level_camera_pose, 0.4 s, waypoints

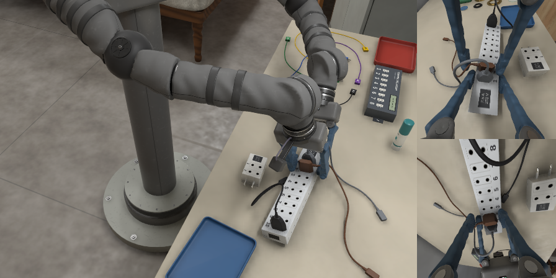R 235 702 570, 31 94 13, -86 22 47, 59. L 242 732 596, -20 65 -73, -85 26 47, 55. Camera 762, 0 73 68, 100 0 0
R559676393531594513414522547059 L561683399480565427415526547055

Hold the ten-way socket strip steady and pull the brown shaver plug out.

R559675392531594512414522547034 L561683399479565427415525547045
